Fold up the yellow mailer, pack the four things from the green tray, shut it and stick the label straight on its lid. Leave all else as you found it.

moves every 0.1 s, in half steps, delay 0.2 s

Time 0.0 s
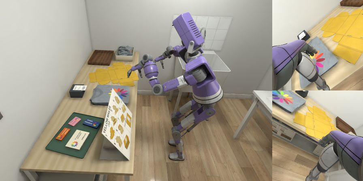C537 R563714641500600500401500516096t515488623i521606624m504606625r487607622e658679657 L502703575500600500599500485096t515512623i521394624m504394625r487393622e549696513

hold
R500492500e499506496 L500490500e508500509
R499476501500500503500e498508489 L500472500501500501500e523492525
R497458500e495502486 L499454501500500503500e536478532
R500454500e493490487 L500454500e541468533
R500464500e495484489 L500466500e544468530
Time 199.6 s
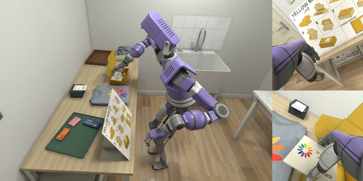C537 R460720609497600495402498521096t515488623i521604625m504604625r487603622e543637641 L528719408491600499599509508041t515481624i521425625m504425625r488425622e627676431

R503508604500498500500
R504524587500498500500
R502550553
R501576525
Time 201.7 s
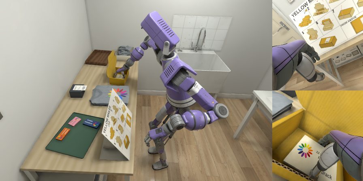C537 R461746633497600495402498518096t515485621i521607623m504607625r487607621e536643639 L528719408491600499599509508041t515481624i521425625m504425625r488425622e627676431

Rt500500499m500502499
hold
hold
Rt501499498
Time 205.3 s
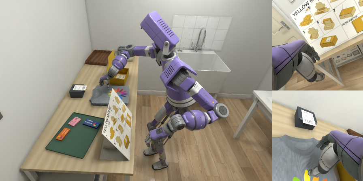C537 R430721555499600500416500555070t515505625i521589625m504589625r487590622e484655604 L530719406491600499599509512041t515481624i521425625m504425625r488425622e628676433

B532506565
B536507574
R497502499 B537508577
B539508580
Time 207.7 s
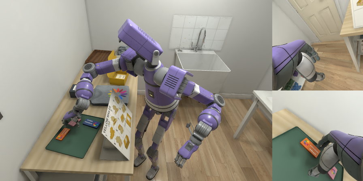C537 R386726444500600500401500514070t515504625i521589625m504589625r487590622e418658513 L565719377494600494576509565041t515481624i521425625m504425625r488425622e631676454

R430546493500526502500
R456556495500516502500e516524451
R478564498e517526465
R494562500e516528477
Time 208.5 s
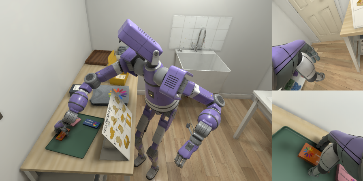C537 R371745442500600500405500532069t515504625i521588626m504588625r487590622e424667498 L565719377494600494576509565041t515481624i521425625m504425625r488425622e631676454

Rt500502500i500498500m500497501r500497500
Rt500507500i500492500m500492501r500491500
Rt500511500i500489500m500488500r500488500
Rt500511500i500488500m500488500r500488500
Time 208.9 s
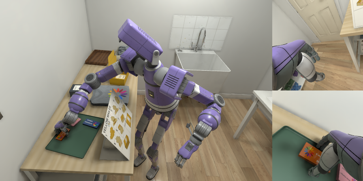C537 R371745443499600500405499532065t515506625i521586626m504586625r487587622e424667498 L565719378494600494576509565041t515481624i521425625m504425625r488425622e631676454

Rt500511500i500495500m500493500r500495500
Rt500510500i500495500m500495500r500495500
R498506502t500502500m500499500
Rt501510499i500492499m500496499r500493500
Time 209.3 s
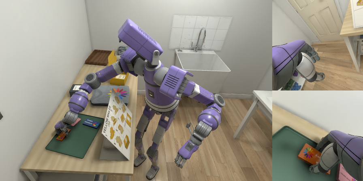C537 R371745442500600500405500532047t515514625i521576626m504576625r487576622e424667498 L565719377494600494576509565041t515481624i521425625m504425625r488425622e631676454

Rt501519497i500488498m500495499r500495500
Rt501522496m500494499r500498499
Rt501524495i500486497m500492498r501497499
hold
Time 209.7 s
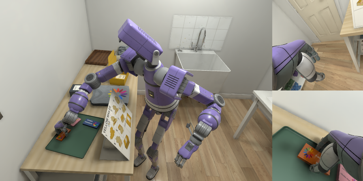C537 R371745442500600500405500532043t516515624i521573625m504573625r487573622e424667498 L565719378494600494576509565041t515481624i521425625m504425625r488425622e631676454

Rr500497500
hold
hold
R502494500
R502478500
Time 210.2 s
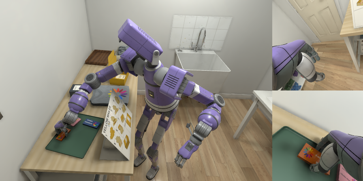C537 R371745443499600500405500532042t516516624i521573625m504573625r487573622e424667498 L565719378494600494576509565041t515481624i521425625m504425625r488425622e631676454

R508446505
R519420510
R533420515500492500500
R543436517500482498500
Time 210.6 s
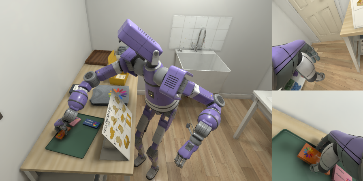C537 R373736443499600500405499532042t516516624i521573625m504573625r487573622e421663503 L565719377494600494576509565041t515481624i521425625m504425625r488425622e631676454

R552458522500474498500e485470565
R558472525500468498500e489474565
R564480527500464498500e495480566
R566480529500462498500e499482566
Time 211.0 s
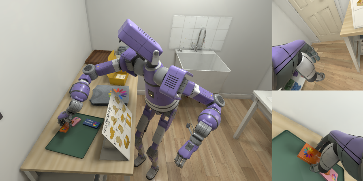C537 R383726448499600500401499516042t516516624i521573625m504573625r487573622e418657516 L565719377494600494576509565041t515481624i521425625m504425625r488425622e631676454

R566482527500464500500t499522495i499486497r501496499
R560486525500466500500
R539490515500478498500
R515496507
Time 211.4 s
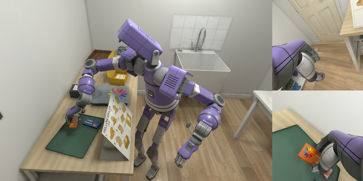C537 R396722453499600499400499490042t515515624i521572625m504572625r488572622e418654529 L565719378494600494576509565041t515481624i521425625m504425625r488425622e631676454

hold
hold
B499500499
B497500493
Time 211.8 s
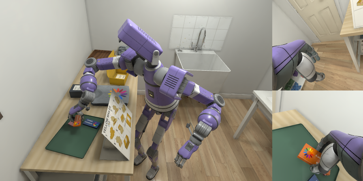C537 R398721454500600500401500487042t515515624i521572625m504572625r488572622e418653531 L565719377494600494576509565041t515481624i521425625m504425625r488425622e631676454

B492499482
B485498468
B479498455
B473498444
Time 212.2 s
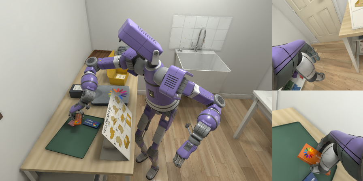C537 R398722462500600500400500491042t515515624i521572625m504572625r488572622e422653539 L561719378494600495579508561041t515481624i521425625m504425625r488425622e631676452

B469498435
B466498428
B464498423
B463497421
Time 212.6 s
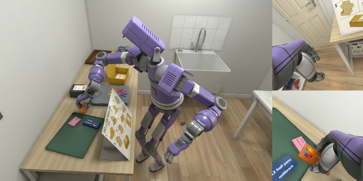C537 R403721497500600500400500510042t515515624i521572625m504572625r488572622e441653568 L549719385493600496588508546041t515481624i521425625m504425625r488425622e631676445

B464497422
B465498424
B467498429
B471498438
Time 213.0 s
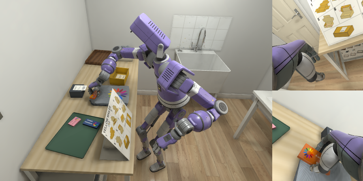C537 R418721539500600499405500532042t515515624i521572625m504572625r488572622e471653599 L535719397492600498596508525041t515481624i521425625m504425625r488425622e628676436

R499500498502500499500 B475498447
Rt501522496r500497499 B480499458
B487499471
B494499485
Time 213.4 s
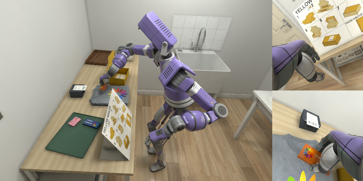C537 R434721565500600500411500546042t515515624i521572625m504572625r488572622e495653616 L527719406492600499599508510041t515481624i521425625m504425625r488425622e625676430

hold
hold
hold
hold
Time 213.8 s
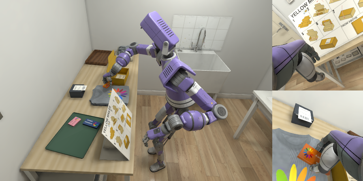C537 R437721569500600500413500549042t515515624i521572625m504572625r487572621e499653618 L525719408492600499599508507041t515481624i521425625m504425625r488425622e624676429

hold
hold
R504500507500498500500
R531498535500488500500
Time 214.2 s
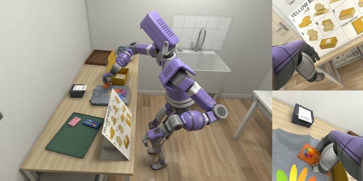C537 R437721569500600500413500549042t515515624i521572625m504572625r487572621e499653618 L525719408491600499599509507041t515481624i521425625m504425625r488425622e624676429

R559496567500478500500
R573494586500472500500
R571494590500472500500
R561496594500476500500
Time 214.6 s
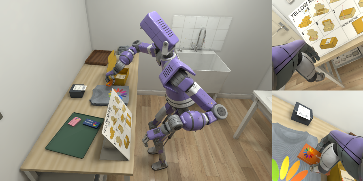C537 R447721580500600500407500537042t515515624i521572625m504572625r487572621e513649629 L525719408491600499599509507041t515481624i521425625m504425625r488425622e624676429

R547498598499482498500
R533498605499488498500
R521500612500492500500
R515500614500494500500
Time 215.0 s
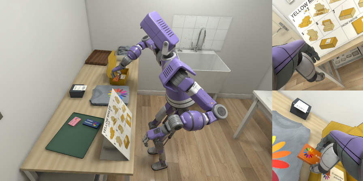C537 R457720600500600500403500523042t515515624i521572625m504572625r487572621e535641639 L525719408491600499599509507041t515481624i521425625m504425625r488425622e624676430

R512500613500496500500
R512502613500496500500e545484505
R510512602500496500500
R508538568
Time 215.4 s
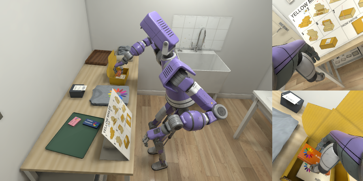C537 R460720624500600500402500519042t515515624i521572625m504572625r487572621e546636640 L525719408491600499599509507041t515481624i521425625m504425625r488425622e624676430

R505566535500498500500
R502584511
R499586503
R500574500
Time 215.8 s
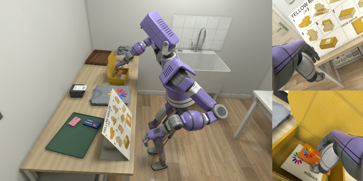C537 R461732633500600500402500518042t515515624i521572625m504572625r487572621e543638640 L525719408491600499599509507041t515481624i521425625m504425625r488425622e624676429

R500552500
R500526500
hold
R502504499
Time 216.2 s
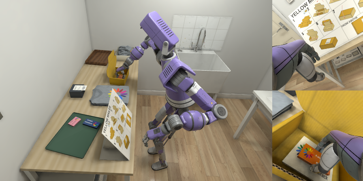C537 R461743633500600500402500518042t515515624i521572625m504572625r487572621e537642639 L525719408491600499599509507041t515481624i521425625m504425625r488425622e624676429

hold
hold
Rt500517498i500491498m500495499r500498500
Rt500506500i500497500m500498500r500499500
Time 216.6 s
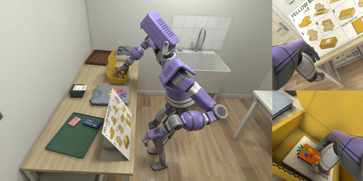C537 R461743633500600500402500518042t515515624i521572625m504572625r487572621e537642639 L526719408491600499599509507041t515481624i521425625m504425625r488425622e624676429

Rt500499500i500501500m500501500r500501500
Rt500499500i500502500
Rt500499500i500503500m500502500r500502500
Rt500499500i500503500m500503500r500503500
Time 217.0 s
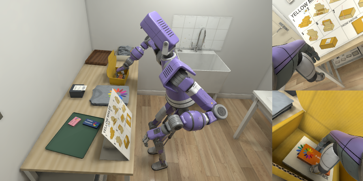C537 R461743633500600500402500518046t515512624i521573625m504573625r487573621e537642639 L526719408491600499599509507041t515481624i521425625m504425625r488425622e624676429

Rt500496500i500508500m500508500r500508500
Rt500492500i500515500m500514500r500511500
Rt500491500i500516500m500514500r500509500
Ri500513500m500511500
R500498500t501496500m500507500r500502500
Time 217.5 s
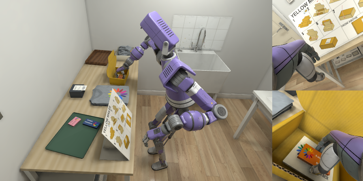C537 R461743633500600500402500518060t515508624i521582625m504583625r487582621e537642639 L526719408491600499599509507041t515481624i521425625m504425625r488425622e624676429

R500472500t501502500i501500500m500502501
R498440501t500509500i500494500m500497500
R499412498t500519499i500489500m500493500
R499402491t500501500i500498500m500498500r500502500
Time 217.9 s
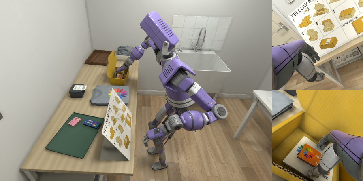C537 R461740633500600500402500518071t515504624i521590625m504590625r487585621e540640640 L525719408492600499599509507041t515481624i521425625m504425625r488425622e624676429

R497422462500496500500t500495500i500501500
R491452430500492500500t500493500i500502500m500500501r501500500
R489480403500490500500t500495500i500503500m500502500r500502500
R487492393500490500500t500497500r500502500
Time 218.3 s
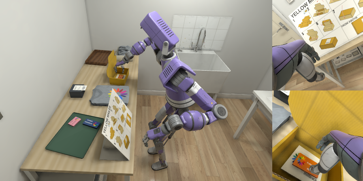C537 R461722628500600500401500516062t515509624i521586625m504587625r487587621e546635640 L526719408491600499599509507041t515481624i521425625m504425625r488425622e624676429

R487496385499490498500t500495500i500504500m500504500r500504500
R486496388499490498500t500498500i500502500m500502500r500502500
R484498387500488500500t500496500i500503500m500503500r500503500
R478500386500484500500
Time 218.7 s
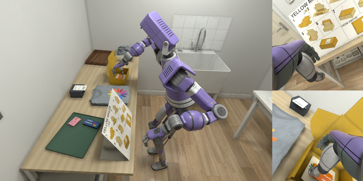C537 R458720606500600500400500509070t515505624i521589625m504589625r488590621e538639639 L525719408492600499599509507041t515481624i521425625m504425625r488425622e624676429

R470502392500478500500t500497500i500503500m500502500r500503500
R461502392498470501500t500498500m500502500e423526471
R457504397498466501500e421520465
R453502395500466500500t500499500i500501500m500502500r500501500
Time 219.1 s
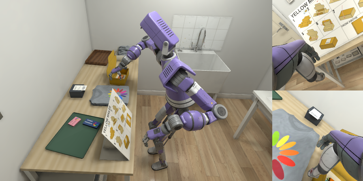C537 R453720583500600501400500496075t515502624i521592625m504592625r487593622e524645635 L525719408492600499599509507041t515481624i521425625m504425625r488425622e624676429

R454506397500466500500t500499500r500501500
R453504395500466500500t500499500i500501500r500502500
R454504397498466501500i500501500r500501500
R455502403498468501500e429508440
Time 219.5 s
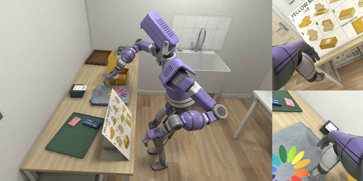C537 R443721562500600500404500472078t515500624i521593625m504594625r487594622e507650625 L525719408492600499599508507041t515481624i521425625m504425625r488425622e624676429

R472502440498480501500
R489500479
hold
R501500502500500500500
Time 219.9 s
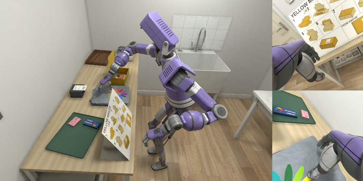C537 R436722545500600500411500454079t515500624i521594625m504594625r487595622e497651617 L525719407492600499599508507041t515481624i521425625m504425625r488425622e624676429

hold
R500500500
B501500501
B508501510
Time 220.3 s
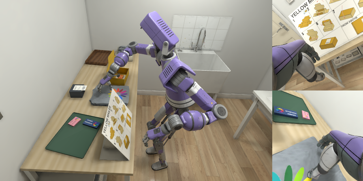C537 R436722545500600500411500454079t515500624i521594625m504594625r487595622e497651617 L525719408491600499599509507041t515481624i521425625m504425625r488425622e624676429

B521504526
B535508545
B546510559
B551511564
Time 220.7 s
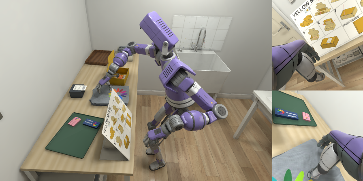C537 R431721538500600500413499450079t515500624i521594625m504594625r487595622e484651609 L527719404491600498599509512041t515481624i521425625m504425625r488425622e623676431

B549511562
B543510555
B531507541
B517503522
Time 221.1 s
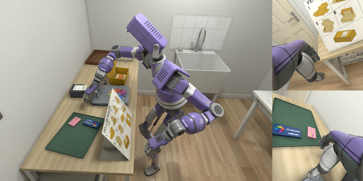C537 R409722503500600500424500436079t515500624i521594625m504594625r487595622e450651584 L527719389492600497595509529041t515481624i521425625m504425625r488425622e618676433

hold
hold
hold
hold
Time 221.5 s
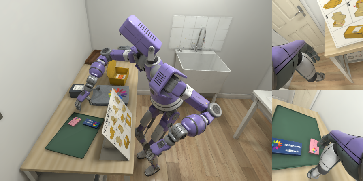C537 R404722492500600500427500431079t515500624i521594625m504594625r487595622e443651577 L528719384492600497593508535041t515481624i521425625m504425625r488425622e617676433

hold
hold
hold
hold
